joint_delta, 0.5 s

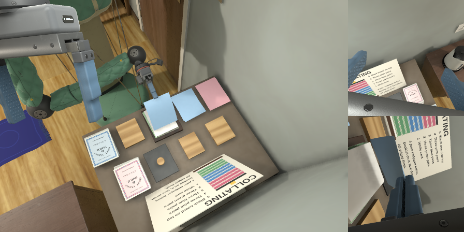R joints 17 19 -72 119 -54 -96 -14, 550 43 967, 94 -23 -26, 25 -6 96, 1. L joints 120 13 -90 96 80 -67 43, 760 -242 1591, 62 -38 -69, -67 -71 -22, 110. Torso joints 873. Base. Camera 946 -196 1859, -28 25 -93, 64 77 2

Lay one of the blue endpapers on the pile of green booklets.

R496506507509512496497499 L500500500500501500499500 B500500500
